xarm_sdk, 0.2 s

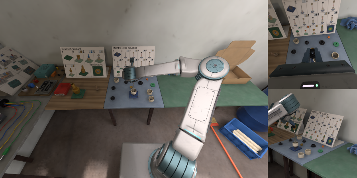R 590 176 1029, 73 1 -68, 2 -100 0, 15. Camera 3 151 1525, 67 1 -74, 1 -100 0
arm.set_servo_cartesian([589.8, 175.5, 1028.7, 180.0, -47.3, 0.9])
arm.set_gripper_position(119)

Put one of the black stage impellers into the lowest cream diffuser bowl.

arm.set_servo_cartesian([590.7, 159.6, 1023.2, 180.0, -47.3, 0.4])
arm.set_gripper_position(4)
